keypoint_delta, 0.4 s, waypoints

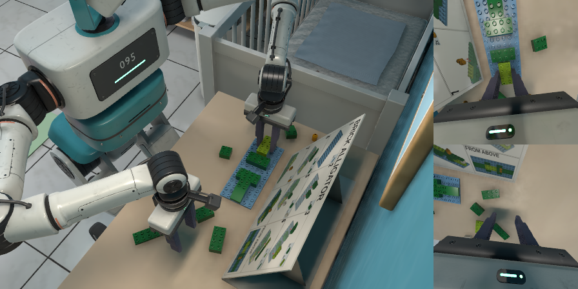R -109 860 400, 1 100 0, -46 0 -89, 54. L 108 941 716, -1 100 0, -87 0 49, 30. Base. Camera 977, -3 79 61, 100 4 0

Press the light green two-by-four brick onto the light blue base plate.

R500500500 L499507498526501485473500515 B500500500
